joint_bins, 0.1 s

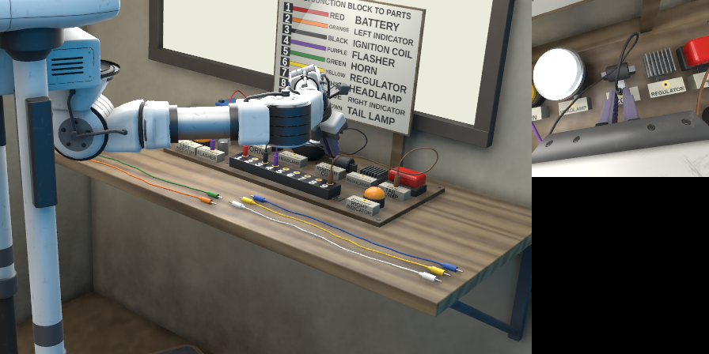R joints 32 93 -93 88 72 -61 42, 908 162 80, 51 19 -84, 34 -94 0, 10. Torso joints 626. Base. Camera -218 -1372 727, 49 80 -36, 86 -51 5

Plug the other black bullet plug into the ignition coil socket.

128 127 127 128 127 128 129 0 128 128 128 128
